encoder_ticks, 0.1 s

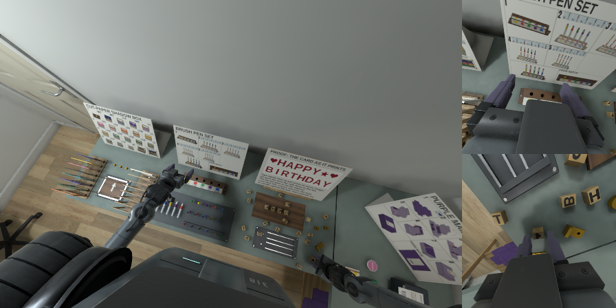R joints 25 70 -121 86 5 -15 26, 53 -497 42, 0 0 -100, 96 -29 0, 34. L joints -46 22 -1 123 1 -35 21, 312 300 229, 67 0 -74, 0 -100 0, 94. Torso joints 782. Base. Camera 210 14 1006, 30 8 -95, 26 -97 0
2328,2839,672,3029,2104,1879,2342,34,1529,2294,2032,3451,2056,1646,2289,94,782,0,0,2048

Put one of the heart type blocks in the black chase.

2327,2838,673,3030,2104,1877,2348,34,1529,2294,2032,3451,2056,1646,2289,94,782,0,0,2048
